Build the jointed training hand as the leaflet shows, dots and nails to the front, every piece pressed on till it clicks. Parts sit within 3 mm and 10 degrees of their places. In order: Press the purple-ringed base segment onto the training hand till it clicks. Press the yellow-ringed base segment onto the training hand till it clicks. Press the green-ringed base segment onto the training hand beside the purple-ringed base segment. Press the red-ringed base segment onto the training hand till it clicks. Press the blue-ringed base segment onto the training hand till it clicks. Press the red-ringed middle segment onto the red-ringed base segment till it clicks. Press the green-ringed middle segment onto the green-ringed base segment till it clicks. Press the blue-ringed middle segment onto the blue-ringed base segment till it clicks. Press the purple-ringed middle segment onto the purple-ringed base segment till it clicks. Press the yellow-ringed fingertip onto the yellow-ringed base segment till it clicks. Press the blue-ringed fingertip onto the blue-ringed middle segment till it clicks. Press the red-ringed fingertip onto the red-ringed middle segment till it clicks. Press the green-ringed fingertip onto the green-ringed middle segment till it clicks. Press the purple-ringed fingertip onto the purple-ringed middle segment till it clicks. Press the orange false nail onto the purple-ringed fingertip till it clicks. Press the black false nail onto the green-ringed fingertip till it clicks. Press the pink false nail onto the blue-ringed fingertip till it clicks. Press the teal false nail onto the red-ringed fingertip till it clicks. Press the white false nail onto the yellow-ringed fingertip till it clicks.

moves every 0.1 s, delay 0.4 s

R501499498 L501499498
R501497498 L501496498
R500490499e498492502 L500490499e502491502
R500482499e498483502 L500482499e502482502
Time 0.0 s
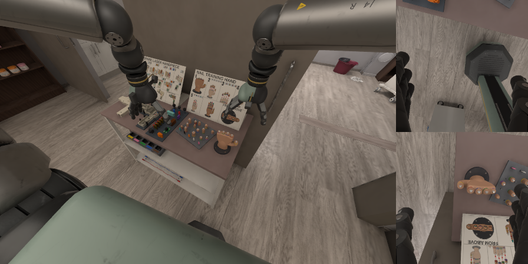C549 R545592348500600500407500536126t500425645i523574647m500574647r477574647e579503281 L452591347500600500593500464126t500576645i523426647m500426647r477426647e398494300 E521549

R500476498e498479501 L500476498e502478502
R501472497e498478500 L501472498e502477500
R501475498e498479501 L501475498e502478501
R501478498e498480501 L501477498e502478502
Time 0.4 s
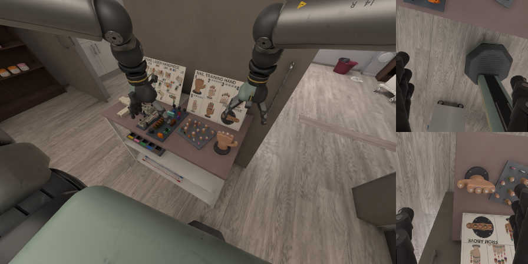C550 R545591348500600500407500536126t500425645i523574647m500574647r477574647e578504280 L452590347500600500593499464126t500576645i523426647m500426647r477426647e398495299 E521549

R501480499e498481502 L501479499e502479502
R501483499e499483503 L500483499e502481504
R500491498e500490503 L500492498e501488505
R500498498
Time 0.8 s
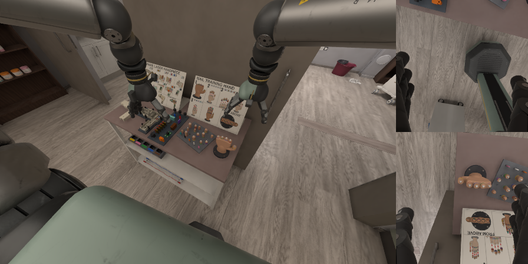C549 R545590348500600500407500536126t500425645i523574647m500574647r477574647e578504280 L452589347500600500593499464126t500576645i523426647m500426647r477426647e398495299 E521549

hold
L501498499
hold
hold
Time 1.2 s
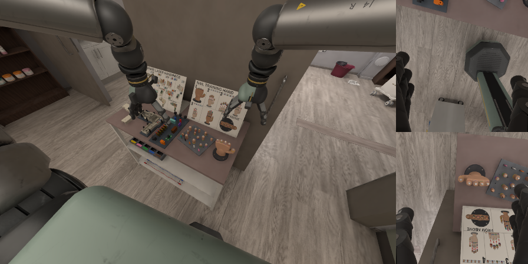C549 R545592348500600499407500536126t500425645i523574647m500574647r477574647e579504281 L452591347500600499593499464126t500576645i523426647m500426647r477426647e398495300 E521549

B500503500
B502508499
B503515497
B504522496
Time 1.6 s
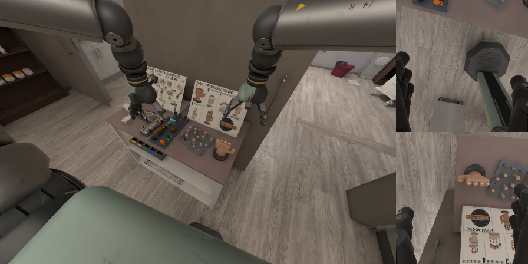C549 R545592348500600499407500536126t500425645i523574647m500574647r477574647e579504281 L452591347500600499593499464126t500576645i523426647m500426647r477426647e398494300 E521549

B506529496
B507535495
B508540494
B509545493
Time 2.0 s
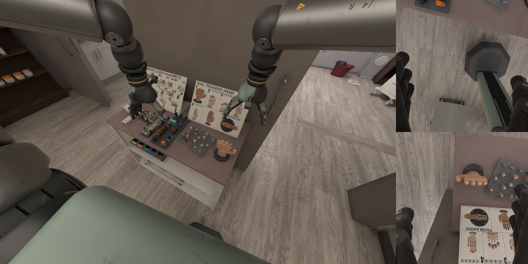C549 R545592348500600500407500536126t500425645i523574647m500574647r477574647e578504281 L452591347500600500593500464126t500576645i523426647m500426647r477426647e398495300 E521549

B510550492
B511554491
B511557491
B512559491
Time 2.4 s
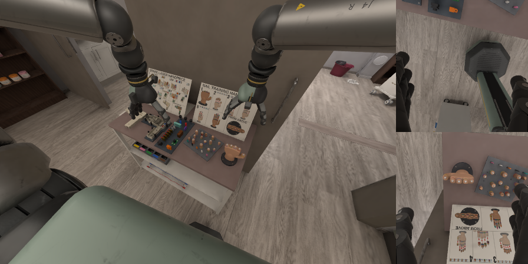C549 R545592348500600500407500536126t500425645i523574647m500574647r477574647e580504280 L452591347500600500593499464126t500576645i523426647m500426647r477426647e400494298 E521549

B512562490
B513564490
B513563490
B513564490
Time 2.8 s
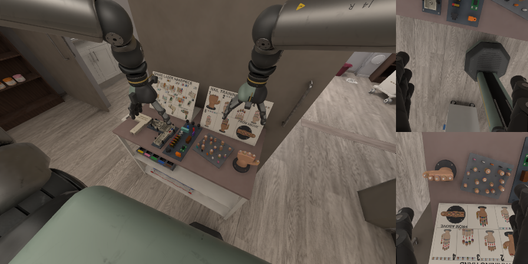C549 R545592348500600500407500536126t500425645i523574647m500574647r477574647e581504279 L452591347500600499593499464126t500576645i523426647m500426647r477426647e401494298 E521549

B512562490
B512560491
B511558491
B511557491
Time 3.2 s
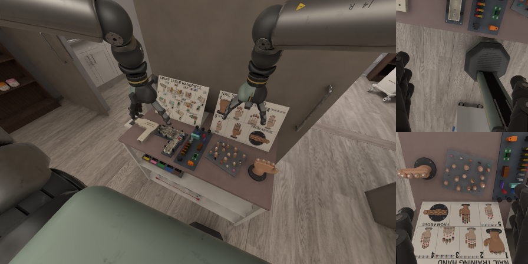C549 R545592348500600500407500536126t500425645i523574647m500574647r477574647e581504279 L452591347500600499593499464126t500576645i523426647m500426647r477426647e401495298 E521549

B510552492
B510547493
B509544493
B508538494
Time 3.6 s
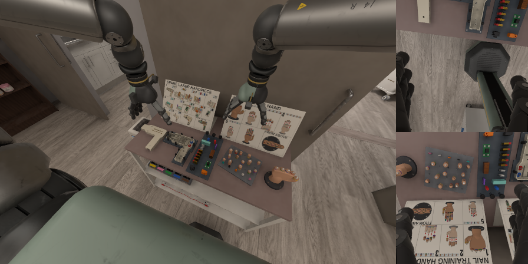C549 R545592348500600500407500536126t500425645i523574647m500574647r477574647e581504279 L452591347500600500593499464126t500576645i523426647m500426647r477426647e401494298 E521549

B506531495
B505526496
B503519497
B502512498
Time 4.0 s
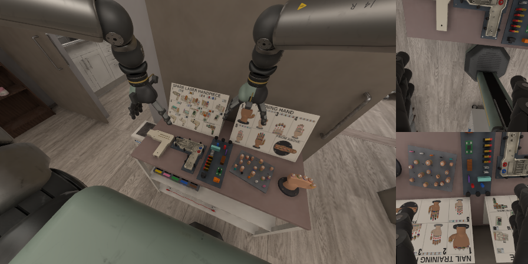C550 R545592347500600499407500536126t500425645i523574647m500574647r477574647e581503279 L453591347501600499593499464126t500576645i523426647m500426647r477426647e401494298 E521549

B501505499
hold
hold
hold
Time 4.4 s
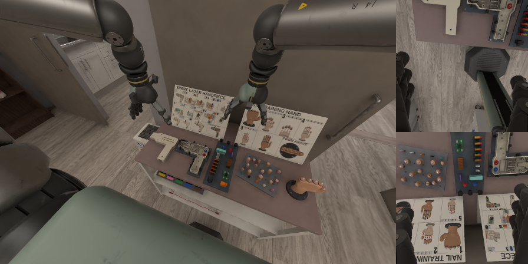C550 R546592347500600499407501536126t500425645i523574647m500574647r477574647e580503279 L453591347501600499593499464126t500576645i523426647m500426647r477426647e400494299 E521549

hold
hold
hold
hold
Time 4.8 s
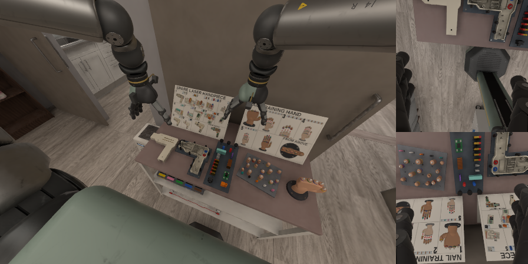C549 R545592348500600500407500536126t500425645i523574647m500574647r477574647e579503281 L452591347500600500593500464126t500576645i523426647m500426647r477426647e398494300 E521549

hold
hold
hold
E487501
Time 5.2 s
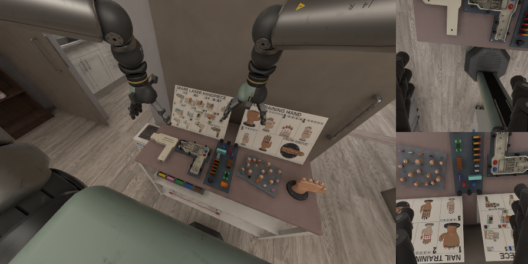C550 R545592348500600499407500536126t500425645i523574647m500574647r477574647e579504280 L452591347501600499593499464126t500576645i523426647m500426647r477426647e398495300 E521549

E462503
E428505
E396507
E373509
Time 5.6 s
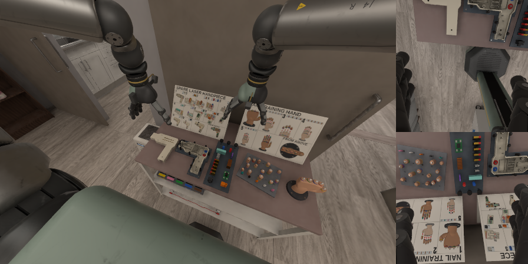C549 R545592348500600500406500535126t500425645i523574647m500574647r477574647e578504281 L452591347500600500593499465126t500576645i523426647m500426647r477426647e398494300 E521549

E365510
E371510
E390508
E421506
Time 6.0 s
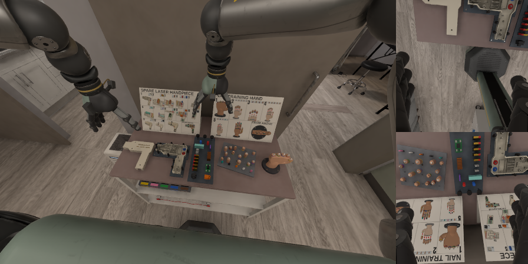C551 R505592357500600500400500504126t500425645i523574647m500574647r477574647e558503304 L417590327501600500600499496126t500576645i523426647m500426647r477426647e381494264 E502550

hold
hold
hold
hold
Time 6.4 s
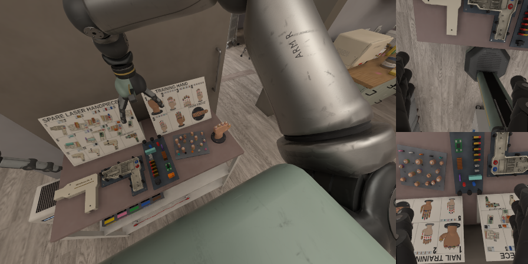C553 R439591343500600500412500452126t500425645i523574647m500574647r477574647e512502325 L380590272501600500588499548126t500576645i523426647m500426647r477426647e381493200 E471553

hold
hold
hold
Ri500501499r500501499
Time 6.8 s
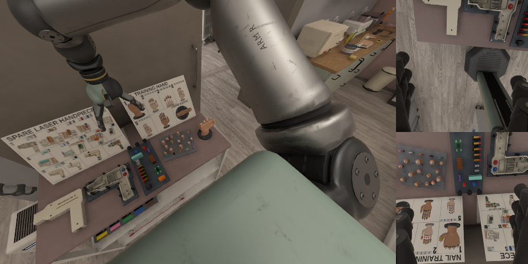C553 R428591336500600500418500443126t500425645i523574647m500574647r477574647e502502326 L376590259501600500582499557126t500576645i523426647m500426647r477426647e385493188 E465553

Ri500508497r500508497
Ri500517492r500517492
Ri500524486r500524486
Ri500519488r500519488
Ri500513490r500513490
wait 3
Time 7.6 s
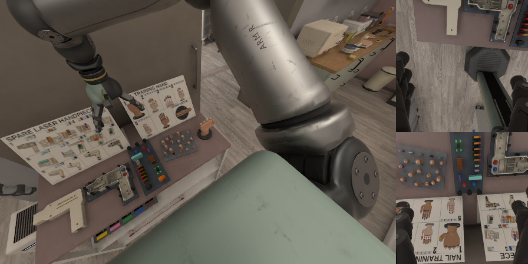C553 R428591336500600500418500443126t500425645i523590639m500574647r477590639e502502326 L376590259501600500582499557126t500576645i523426647m500426647r477426647e385493188 E465553

R508501502t500503500m500498500
R516504504t500506500m500494500
R526508508499500500500t500509500m500491500
R536511512498500499500t500510500m500490500
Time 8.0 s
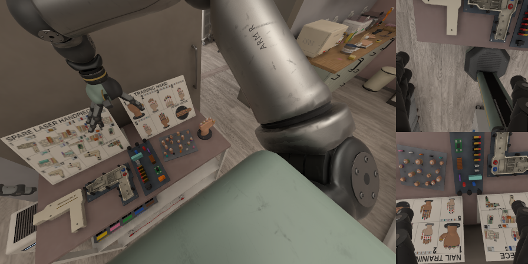C553 R428591336500600500418500443126t500424645i523602630m500574647r477602630e502502326 L376590259501600500582499557126t500576645i523426647m500426647r477426647e385493188 E465553

R544513515498501498500t500510500m500491500
R548515516498501498500t500503501m500493501e534504518
R549515516497500498500t500495499m500501499e536504516
R549515516497500498500t500498499m500499499e536506515
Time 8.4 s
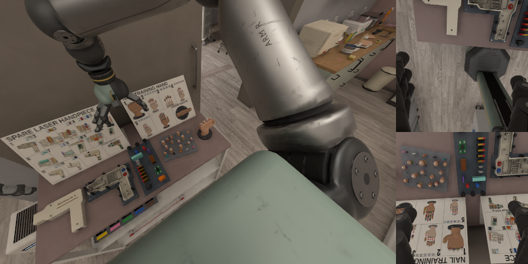C553 R434593338501600499418500443120t500430645i523602629m500567647r477602629e508503330 L376590259501600500582499557126t500576645i523426647m500426647r477426647e385493188 E465553

R547515516497501498500t500503499e534507513
R546515515t500506500m500498500
R540512513498500499500t500508501m500490501
R533510511t500514502i500497503m500478501r500497503
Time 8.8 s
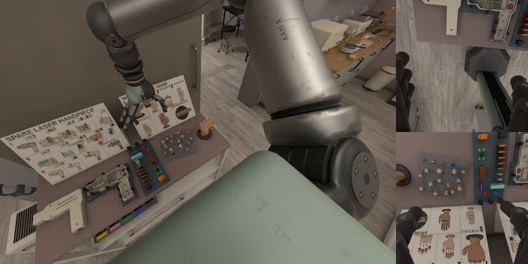C554 R453599345503600496418500443106t500436646i523602629m500559647r477602629e524504338 L376589259501600500582499557126t500576645i523426647m500426647r477426647e385493188 E465553

R523507507499500499500t500501500i500500499m500502500r500500499
R515504504i500501499r500501499
R507501501
Rm500505499
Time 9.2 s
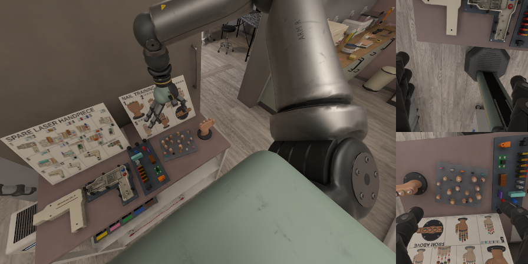C554 R472606351505600492417499444100t500439645i523602629m500556647r477602629e539507343 L376589259501600500582499557126t500576645i523426647m500426647r477426647e384493188 E465553

hold
hold
hold
hold
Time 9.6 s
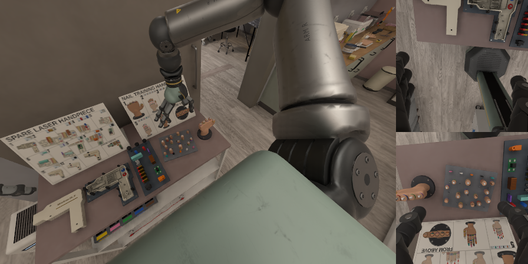C554 R479608354505599491417499444098t500441646i523603629m500556647r477603629e544509344 L376589259501600500582499557126t500576645i523426647m500426647r477426647e384493188 E465553

hold
R502499499
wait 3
R498505499500499500500t500504500m500497500
R494513499500498501500t500507500m500493500
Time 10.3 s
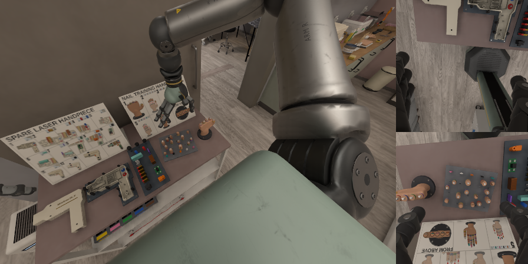C554 R480608354506599491417500444100t500441645i523603629m500558647r477603629e545509344 L376589259501600500582499557126t500576645i523426647m500426647r477426647e384493188 E465553

R490521499500496502500t500510500m500490500e488517508
R487526500500494502500t500509500m500489500e487521510
R486528500500492503500t500507500m500489500
R486528499500491504500t500505499m500488500e487523509
R487528499500491504500t500506499m500488500e489527509
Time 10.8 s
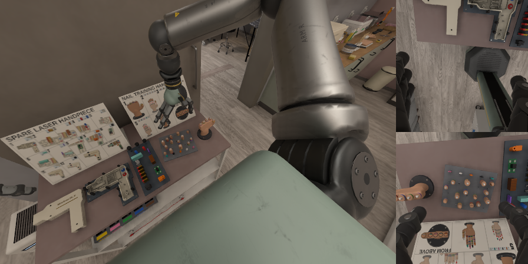C553 R478611354505599491418499443094t500443645i523603629m500555647r477603629e543510345 L376589259501600500582499557126t500576645i523426647m500426647r477426647e384493188 E465553

R487529499499490504500t500507500m500488500
R486528500499489504500t500508500m500488500
R486528500499489504500t500509500m500488500
R486528500499490504500t500510500m500489500
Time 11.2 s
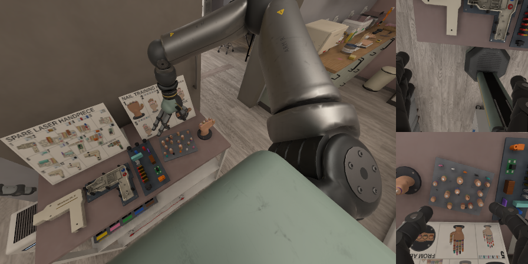C554 R472623354503600491425496434072t500452645i523603629m500542647r477603629e538520349 L376590259501600500582499557126t500576645i523426647m500426647r477426647e384493188 E465553

R487529500499490504500t500511500m500495500
R487528500499489504500t500512500m500496500
R487528500499490504500t500512500e486526502
R486528499499491503500t500502499i500499501m500494499r500499501e485527501
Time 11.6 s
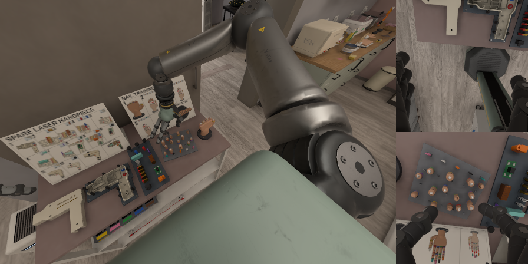C554 R465636354499599489437491423050t500460645i523603629m500528647r477603629e532529351 L376589259501600500582499557126t500576645i523426647m500426647r477426647e384493188 E465553

R486529500498492503500t500508498i500496503m500484495r500496503
R486527500498493503500t500503500i500499500m500501500r500499500
R488525500499494503500t500502500m500501500
R490520499500496502500t500502501i500503498m500508503r500503498
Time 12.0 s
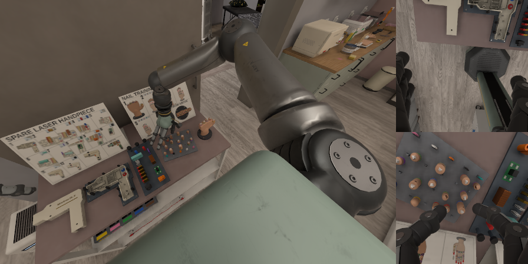C554 R459649354496599487451486414031t500472645i523603629m500521647r477603629e526538352 L376589259501600500582499557126t500576645i523426647m500426647r477426647e385493188 E465553

R494513499500498501500i500501499m500504501r500501499
R498506499i500501500r500501500
hold
Ri500502498r500502498
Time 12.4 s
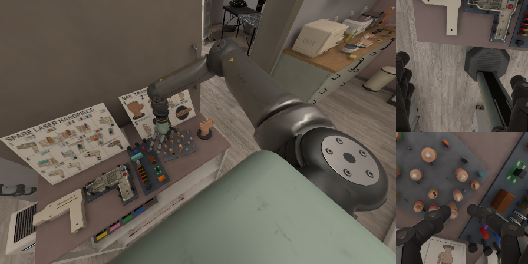C554 R452661354494598483461482410022t500477644i523601630m500516645r477601630e519548351 L376589259501600500582499557126t500576645i523426647m500426647r477426647e385493188 E465553

hold
R501500500
R501504501
R501510501
R501515500
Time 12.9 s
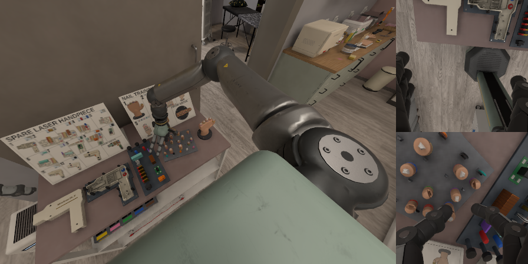C554 R450665354493598483463482409024t500478645i523601631m500520646r477601631e516551351 L376589259501600500582499557126t500576645i523426647m500426647r477426647e385493188 E465553

R501518500e495518498
R502517500e498520498
R502514500e496514498
R501510500e496508497
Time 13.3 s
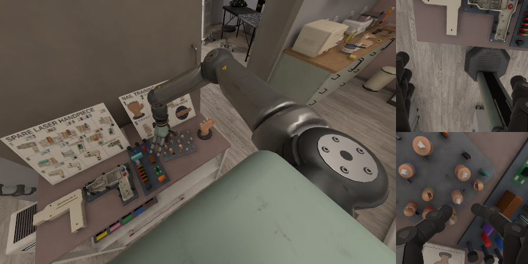C554 R450668354493598483463482409024t500478645i523601631m500520646r477601631e516552350 L376589259501600500582499557126t500576645i523426647m500426647r477426647e385493188 E465553

R501507499t500502500i500502498m500499500r500502498
Rt500505500m500495500
Rt500505500
Rt500505500m500495500
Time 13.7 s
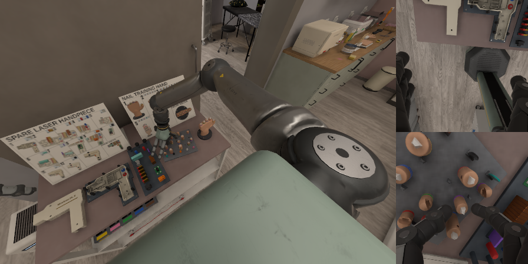C554 R450675354493598483463482409024t500478645i523601631m500520646r477601631e515559350 L376590259501600500582499557126t500576645i523426647m500426647r477426647e385493188 E465553

Rt500505500m500495500
Rt500501500m500499500
Rt500504498i500501499m500494497r500501499
Rt500507497i500498501m500489495r500498501
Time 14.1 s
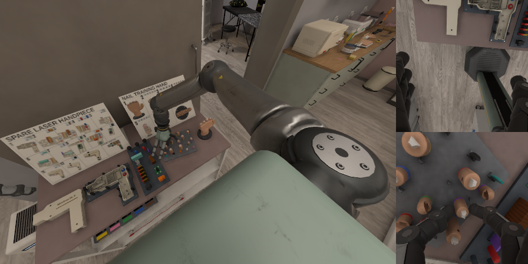C554 R450677354493598483463482409016t500482645i523600631m500516647r477600631e514560349 L376589259501600500582499557126t500576645i523426647m500426647r477426647e385493188 E465553

R501498500t500508496i500495504m500487494r500495504
R503492500i500494505m500488496r500494505
R506485502501498500500t500508497i500495503m500488496r500495503
R516478507501492500500i500497502r500497502
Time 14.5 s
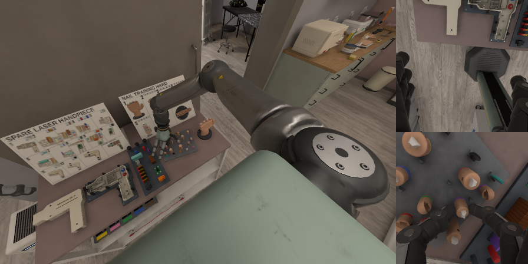C554 R450677354493598483463482409014t500484645i523599632m500515646r477599632e514560349 L376589259501600500582499557126t500576645i523426647m500426647r477426647e385493188 E465553

R529473513500485500500i500498502r500498502
R537471517499477500500i500494503r500494503e523480508
R542471519500472500500i500497502r500497502e526483506
R543472520500468499500e524483506
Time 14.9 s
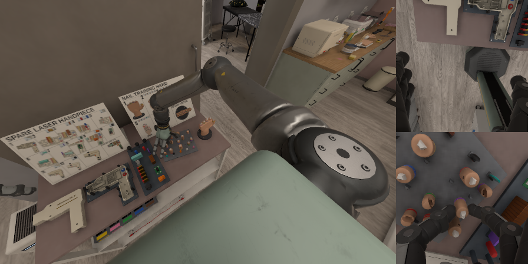C554 R452672355494598484466482408012t500484644i523591639m500514646r477591639e516558350 L376589259501600500582499557126t500576645i523426647m500426647r477426647e385493188 E465553

R542472520500466499500e520485503
R542472519500465499500e521485502
R543472519500465499500e522484501
R542473519500468499500
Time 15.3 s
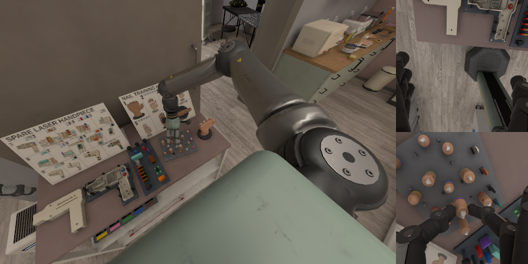C554 R468660363500598483501483402012t500484645i523584643m500514646r477584643e527548353 L376589259501600500582499557126t500576645i523426647m500426647r477426647e384493188 E465553

R541473519500471499500
R536477516500478500500
R530480513500484500500
R521486508500491499500
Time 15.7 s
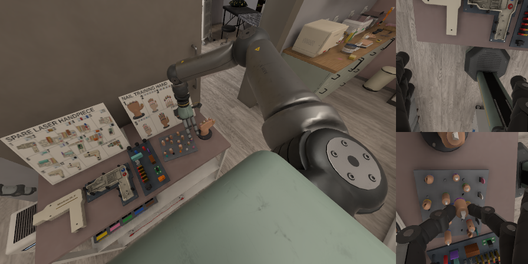C554 R487648372509599485550483415012t500484645i523585643m500514646r477585643e538541354 L376589259501600500582499557126t500576645i523426647m500426647r477426647e385493188 E465553

R513491506500496499500
R506496502
hold
R501499499500500500500
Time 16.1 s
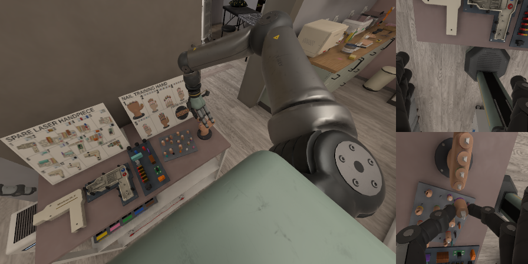C554 R501639379513599489573483434012t500484645i523585642m500514646r477585642e547533353 L376589259501600500582499557126t500576645i523426647m500426647r477426647e384493188 E465553

hold
R501500499
R501505499501500501500
R501510499502500502500
R502513499502500502500
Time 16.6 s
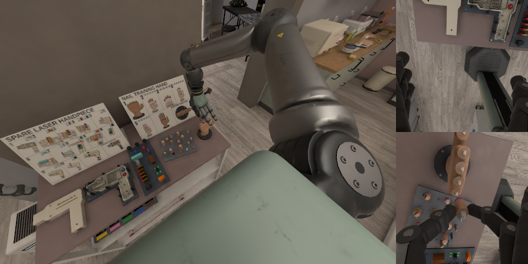C554 R503637380514598489574482436012t500484645i523585642m500514646r477585642e550531353 L376589259501600500582500557126t500576645i523426647m500426647r477426647e384493188 E465553

R502514499502499502500e506513502
R501513499e503516503
R501510499500500501500e499510502
R501507499
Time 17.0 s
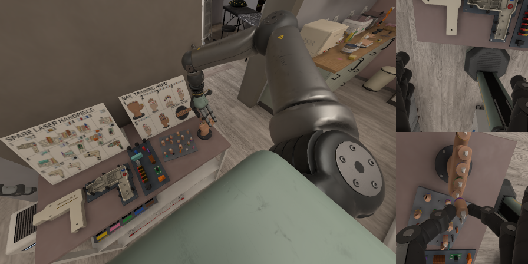C554 R503640380512599490575485435012t500484645i523585642m500514646r477585642e551533353 L376589259501600500582499557126t500576645i523426647m500426647r477426647e384493188 E465553

R501505499
hold
R500501499
hold
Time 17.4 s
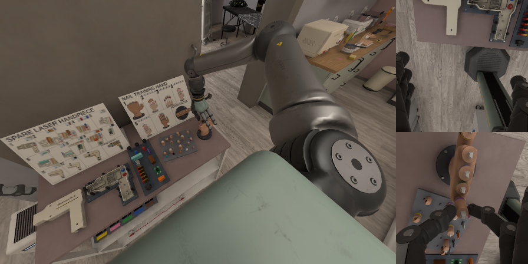C554 R504646380510599491575487436012t500484644i523585642m500514646r477585642e552537354 L376589259501600500582500557126t500576645i523426647m500426647r477426647e384493188 E465553

hold
hold
hold
R501500499t500514494i500505497m500480491r500505497
